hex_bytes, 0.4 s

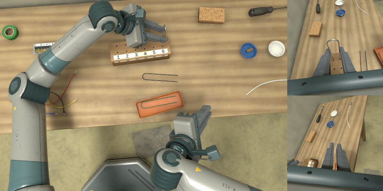R 190 695 51, 53 66 54, 22 51 -83, 9. L 70 795 337, 70 70 10, 14 0 -99, 29. Camera 956, 0 99 14, 100 0 0

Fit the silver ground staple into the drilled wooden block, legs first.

801801800800800800ECD7BE7FA84A800800800FFF
